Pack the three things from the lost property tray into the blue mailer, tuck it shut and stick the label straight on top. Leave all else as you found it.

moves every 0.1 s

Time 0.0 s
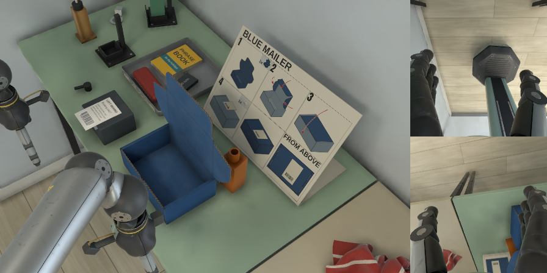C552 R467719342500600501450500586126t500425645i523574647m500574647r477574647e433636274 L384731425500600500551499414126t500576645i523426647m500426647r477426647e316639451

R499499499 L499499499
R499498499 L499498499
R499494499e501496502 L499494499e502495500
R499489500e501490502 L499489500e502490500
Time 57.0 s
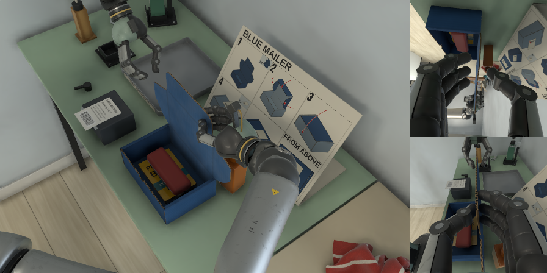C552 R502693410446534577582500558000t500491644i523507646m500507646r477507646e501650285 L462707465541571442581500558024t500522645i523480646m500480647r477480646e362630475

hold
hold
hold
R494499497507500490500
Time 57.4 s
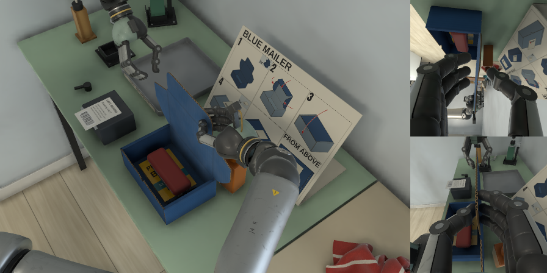C552 R502693409446534577582500558000t500491644i523507646m500507646r477507646e501650285 L462707465541571442581500558024t500522645i523480646m500480647r477480646e362630475

R491499494514500480500
R489501492517500476500e493499476
R489502492517500476500i500490496r500495498
R490504493516500476500
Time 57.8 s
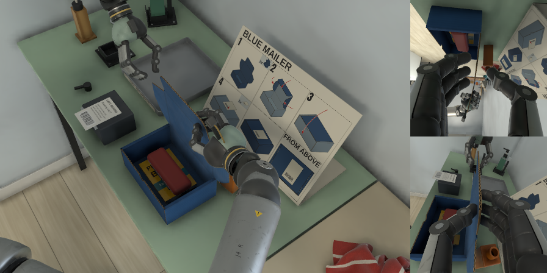C552 R498694407457532584575461553000t500491644i523510647m500507646r477504645e498650275 L462707465541571442581500558024t500522645i523480646m500480647r477480646e362629475

R491506494517500476500i500487495r500498499
R492508494517500476500
R493510495516500476500i500484494r500500499
R493512495516500476500
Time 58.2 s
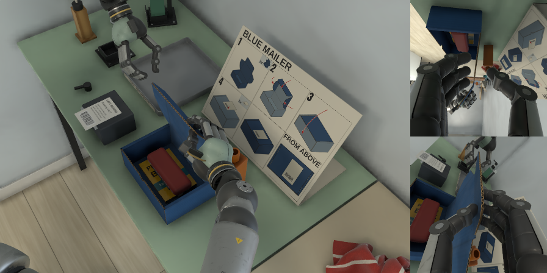C552 R495696404467522592555426538000t500491644i523512648m500507647r477504645e495652268 L462707465541571442581500558024t500522645i523480646m500480647r477480646e363630475

R494513496516500475500
R495514497516500475500
R496513497517500475500e498512504
R497514498517500476500
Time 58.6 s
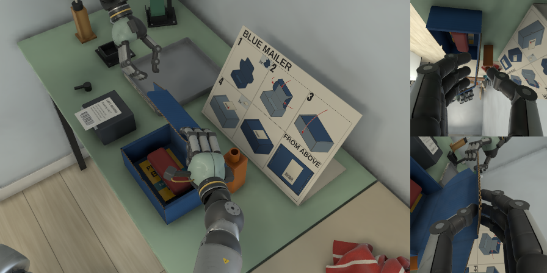C552 R493700403472510596524404516000t500492644i523510647m500507647r477505645e493657266 L462707465541571442581500558024t500522645i523480646m500480647r477480646e363630475

R498514499516501476500
R499514499516501475500
R500513500517500475500
R501513501517500475500
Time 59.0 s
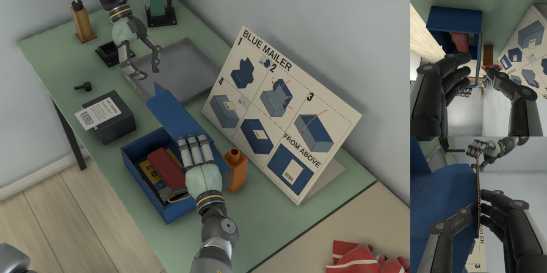C552 R493704403474497597493400495000t500492644i523509647m500507647r477506645e492664270 L462707465541571442581500558024t500522645i523480646m500480647r477480646e363629475

R502513501517500475500
R503513502517500475500
R504511503515500478500t500510495i500491496m500494497r500497500e499520524
R503507502509500486500t500504499i500497499m500498499r500499500
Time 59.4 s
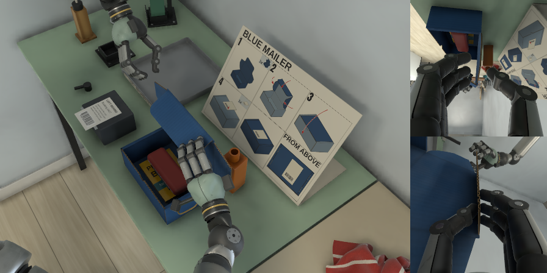C552 R494710404469481593456416468000t500492644i523509647m500507647r477506646e491673278 L462707465541571442581500558024t500522645i523480646m500480647r477480646e363630475

Rt500499500i500501500m500501500r500500499
R499500500501500499500r500500499
Rt500499500i500501500r500501500
Rt500499500m500501500r500501500
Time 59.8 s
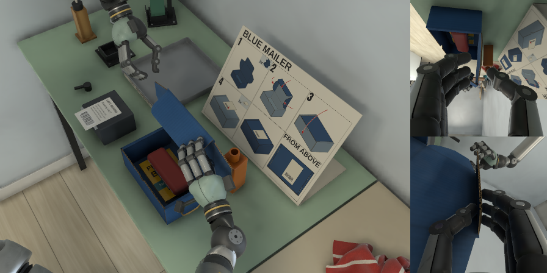C552 R494710404468479593452419466001t500490645i523512648m500509647r477507646e491674280 L462707465541571442581500558024t500522645i523480646m500480647r477480646e363630475

Rt500497500i500502500m500502500r500503500
Rt500496500i500503499m500504499r500504500
hold
Ri500501498m500503499
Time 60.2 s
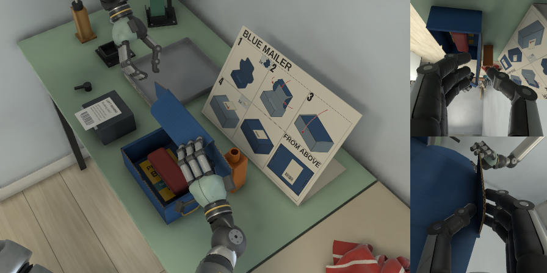C552 R495710404468479593452419466007t500488645i523516648m500513647r477510646e491674280 L462707465541571442581500558024t500522645i523480646m500480647r477480646e363630475

hold
Ri500498499
Ri500496499m500499500
Rm500498500
Ri500495499
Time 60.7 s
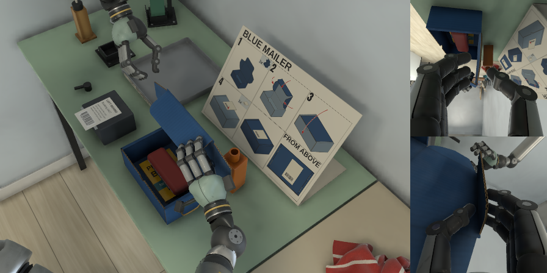C552 R494710404468480593452419466011t500486645i523518647m500515647r477512646e491674280 L462707465541571442581500558024t500522645i523480646m500480647r477480646e363630475

Ri500494499m500498500
Ri500494499m500498500
Ri500494499m500498500
Ri500494499m500498500
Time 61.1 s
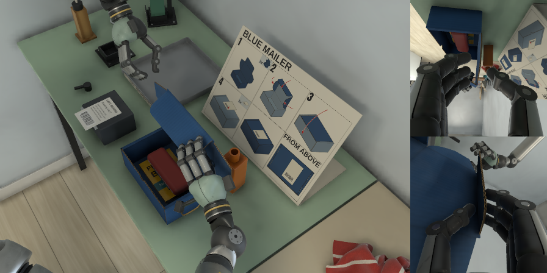C552 R494710404468480593452419466009t500486645i523516647m500514647r477512646e491674280 L462707465541571442581500558024t500522645i523480646m500480647r477480646e363630475

Ri500494499
hold
hold
hold
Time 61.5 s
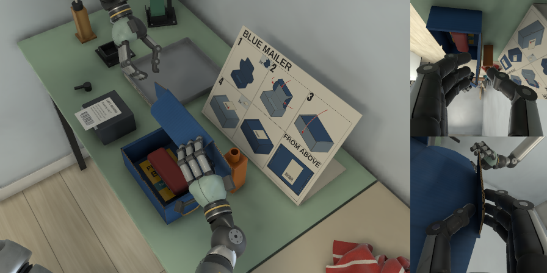C552 R494710404468480593452419466008t500486645i523515647m500513647r477512646e491674280 L462707465541571442581500558024t500522645i523480646m500480647r477480646e363630475

R505503482t500499500i500496498m500500499
R511506465500500499500t500495500i500500498m500505500r500505500
R513503461498498493500t500493500i500502498m500507500r500508501
R512496467496495487500i500503498m500507500
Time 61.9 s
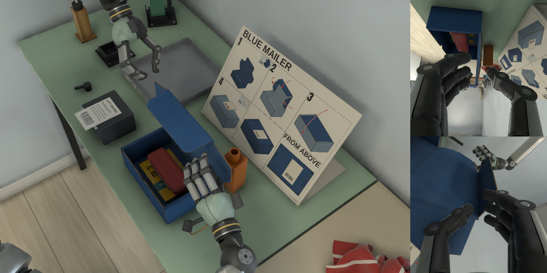C552 R499712391465484592447422467018t500482645i523515646m500518647r477516646e490671273 L462707465541571442581500558024t500522645i523480646m500480647r477480646e362630475

R510489476494491480500i500505501
R509486482493489475500i500504501m500502500
R509484487492489474500t500498500
R510485489492489474500t500499500
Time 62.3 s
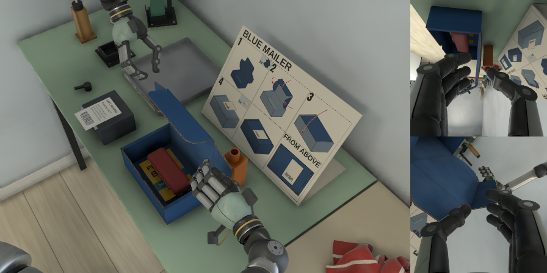C552 R503707384451508587428441465023t500479645i523519646m500520647r477519647e495654268 L462707465541571442581500558024t500522645i523480646m500480647r477480646e363630475

R510487490492488474500e511457506
R511488492492488474500
R512490495492489474500
R512492498491489474500
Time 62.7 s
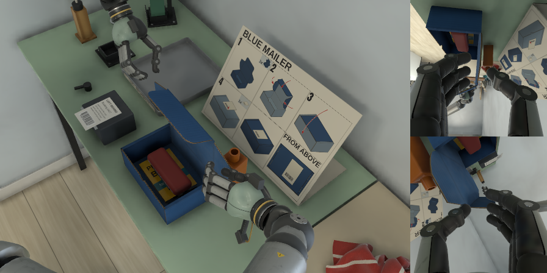C552 R509704381446537576416467457024t500479645i523519646m500520647r477519647e498636270 L462707465541571442581500558024t500522645i523480646m500480647r477480646e363630475

R513494500491489473500e506472518
R515498503491489474500e507479522
R518504509491488474500e510482531
R520507514492489475500e509484537
